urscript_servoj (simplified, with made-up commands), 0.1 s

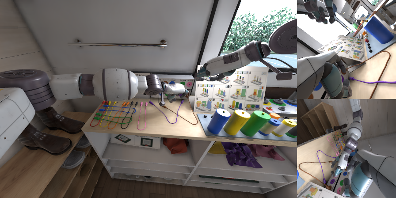R joints 148 75 -97 120 102 -48 -54, 708 -280 253, 64 -6 -77, 8 100 -1, 14, tips 24 34 133, 26 82 135, 9 54 93. L joints 126 26 -99 99 55 -22 19, 798 -196 75, 40 -30 -86, -21 89 -41, 13, tips 24 -34 133, 26 -82 136, 9 -55 93. Torso joints 289. Base. Head 0 35. Camera 263 0 455, 81 0 -58, 0 -100 0
right: servoj([2.5889, 1.3127, -1.6888, 2.0862, 1.7828, -0.8454, -0.9468])
right: rq_move(226)
right: set_thumb([0.024, 0.034, 0.133])
right: set_index([0.026, 0.082, 0.135])
right: set_middle([0.009, 0.054, 0.093])
left: servoj([2.1970, 0.4518, -1.7219, 1.7290, 0.9593, -0.3807, 0.3247])
left: rq_move(226)
left: set_thumb([0.024, -0.034, 0.133])
left: set_index([0.026, -0.082, 0.136])
left: set_middle([0.009, -0.055, 0.093])
set_torso([0.289])
set_base([0.000, 0.000, 0.0000])
set_head([-0.0017, 0.6194])

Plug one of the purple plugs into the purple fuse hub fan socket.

right: servoj([2.5894, 1.3140, -1.6885, 2.0871, 1.7828, -0.8459, -0.9468])
right: rq_move(225)
right: set_thumb([0.025, 0.034, 0.133])
right: set_middle([0.009, 0.055, 0.094])
left: servoj([2.1209, 0.4567, -1.6157, 1.8236, 0.7685, -0.6449, 0.5228])
left: rq_move(227)
left: set_thumb([0.024, -0.035, 0.133])
